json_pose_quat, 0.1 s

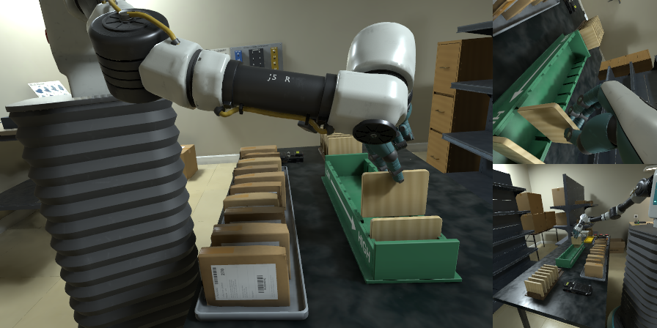R 431 -558 898, 39 -16 -91, 41 91 2, 3, tips 15 38 124, 24 56 125, 6 56 125, -11 42 56, -22 42 51. Base. Camera 39 -931 1093, 32 90 -31, 93 -36 -9
{"arm": {"position": [0.431, -0.558, 0.898], "rotation": [0.213, 0.209, 0.954, -0.035], "gripper": 0.003, "thumb": [0.015, 0.038, 0.124], "index": [0.024, 0.056, 0.125], "middle": [0.006, 0.056, 0.125], "ring": [-0.011, 0.042, 0.056], "little": [-0.022, 0.042, 0.051]}, "base": [0.000, 0.000, 0.000]}

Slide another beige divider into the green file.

{"arm": {"position": [0.432, -0.558, 0.896], "rotation": [0.213, 0.210, 0.954, -0.030], "gripper": 0.000, "thumb": [0.017, 0.052, 0.119], "index": [0.023, 0.049, 0.122], "middle": [0.005, 0.050, 0.122], "ring": [-0.011, 0.043, 0.056]}}
